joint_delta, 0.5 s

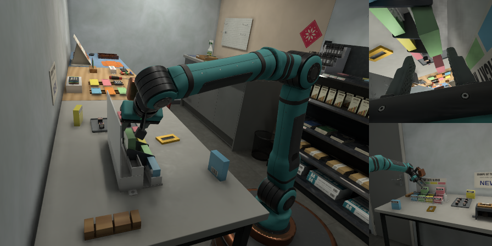R joints -12 6 93 -42 83 107, 739 -2 147, 14 -65 -75, 99 8 12, 50. Base. Camera 832 675 453, -34 -86 -38, -94 32 11

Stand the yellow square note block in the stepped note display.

R583497412529536382496 B500500500
